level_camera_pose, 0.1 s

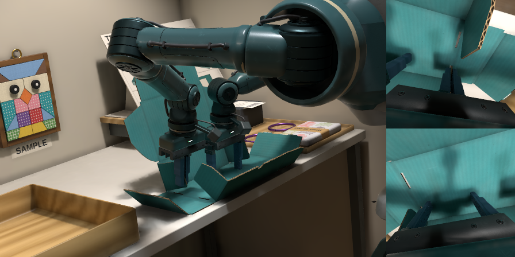R 26 478 1514, -7 100 6, -68 0 -74, 92. L -82 454 1399, -14 98 12, -68 -1 -73, 4. Base. Camera 1273, -3 23 97, 99 12 0
R507619629493600506432500426092 L480613600486598512432499427004 B500500500

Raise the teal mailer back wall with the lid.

R507624629493600506431499427092 L482618599490599510431501428004
